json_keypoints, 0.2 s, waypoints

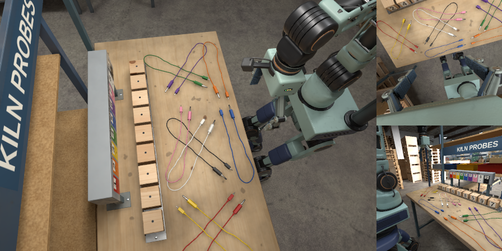R 383 128 422, 0 0 -100, 0 -100 0, 138. Base. Camera 664 421 1008, -10 -40 -91, -99 16 4
{"arm": {"points": [383.1, 127.5, 541.9, 383.1, 206.5, 421.9, 383.1, 48.5, 421.9]}, "base": [0.0, 0.0, 0.000]}

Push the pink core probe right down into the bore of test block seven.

{"arm": {"points": [396.1, 120.1, 525.8, 386.3, 198.5, 405.8, 397.3, 40.9, 405.9]}, "base": [-0.1, 0.0, 0.000]}
